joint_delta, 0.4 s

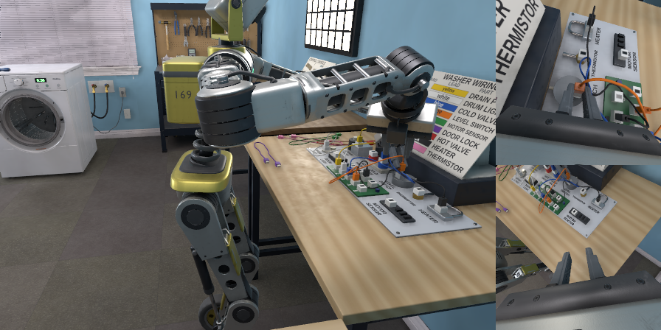R joints 99 86 -89 108 118 -73 -44, 415 -320 274, 26 52 -81, 90 -44 0, 28. L joints 68 23 -77 47 112 -58 -69, 609 90 73, 15 -65 -74, -98 -22 0, 17. Torso joints 455. Base. Camera 133 -990 515, -3 92 -39, 100 3 0

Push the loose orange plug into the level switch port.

L500497500498500500501483 B500500500
